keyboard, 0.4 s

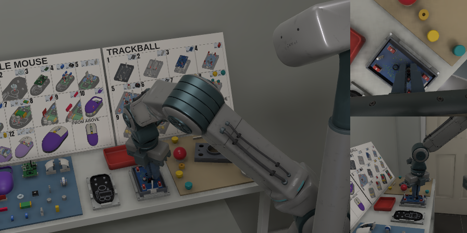R -77 996 1271, 11 98 18, 86 0 -51, 7. Camera 1857, -1 54 84, 100 2 0

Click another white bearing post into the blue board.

> a2 f1 s1 k1 j1 x7
